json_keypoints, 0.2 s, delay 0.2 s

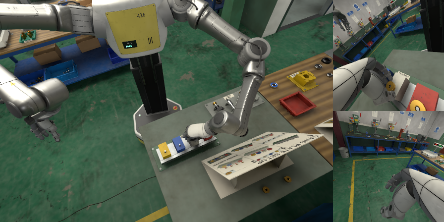R 540 -401 338, 35 -13 -93, -49 -87 -7, 51, tips 13 17 134, 26 84 135, 7 84 136, -11 43 71. L 571 178 111, 0 1 -100, 30 95 1, 28, tips 15 -28 134, 26 -73 135, 7 -72 135, -11 -44 72. Base. Camera 886 43 880, -55 3 -84, 18 98 -9
{"right": {"points": [498.0, -385.6, 449.0, 557.5, -369.8, 340.1, 523.2, -431.4, 335.3], "thumb": [13.1, 17.3, 133.7], "index": [26.0, 84.1, 135.5], "middle": [6.8, 84.2, 135.5], "ring": [-10.9, 43.3, 71.3]}, "left": {"points": [571.2, 177.0, 230.7, 578.1, 200.7, 110.9, 563.8, 155.0, 110.6], "thumb": [14.9, -28.2, 133.9], "index": [26.0, -72.8, 135.2], "middle": [7.1, -71.6, 135.3], "ring": [-11.1, -43.6, 71.6]}, "base": [0.0, 0.0, 0.000]}

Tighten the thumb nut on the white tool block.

{"right": {"points": [498.7, -386.1, 448.4, 558.1, -370.5, 339.5, 523.9, -431.9, 334.8], "thumb": [12.9, 17.6, 133.7], "index": [26.0, 84.8, 135.5], "middle": [7.1, 84.5, 135.6], "ring": [-10.9, 43.7, 70.5]}, "left": {"points": [570.8, 177.6, 228.7, 578.2, 199.3, 108.8, 564.5, 156.3, 108.7], "thumb": [15.0, -26.6, 133.9], "index": [26.1, -65.9, 135.3], "middle": [7.2, -69.7, 134.8], "ring": [-11.0, -43.6, 71.2]}}
